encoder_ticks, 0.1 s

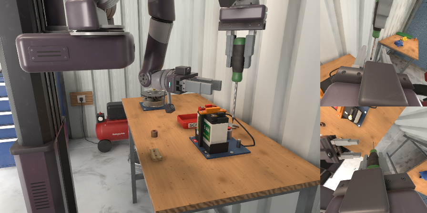R joints 11 4 37 106 0 33 -57, 376 -250 328, 1 0 -100, 72 -70 0, 30. L joints -54 61 36 99 1 -106 0, 340 -196 258, 59 -81 -1, -81 -59 0, 42. Torso joints 881. Base. Camera 63 -733 395, 23 92 -31, 97 -24 -1
2171,2094,2469,3251,2051,2421,1400,30,1431,2737,2458,3179,2054,845,2049,42,881,0,0,2048

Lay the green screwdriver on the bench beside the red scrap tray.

2171,2094,2468,3251,2051,2422,1400,0,1428,2743,2436,3154,2057,885,2049,35,881,0,0,2048
